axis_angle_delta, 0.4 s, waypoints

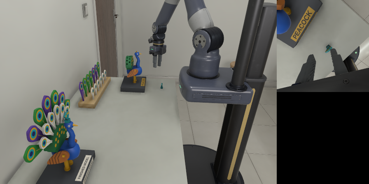R 294 -235 909, 1 8 -100, -60 -80 -7, 34. Base. Camera 297 1065 1392, 8 -88 -46, -100 -9 0

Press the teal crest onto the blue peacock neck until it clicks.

position: -2.2 0.0 -3.3; rotation: 0.13 0.09 -0.99 28.9
base: 0.0 0.0 0.0
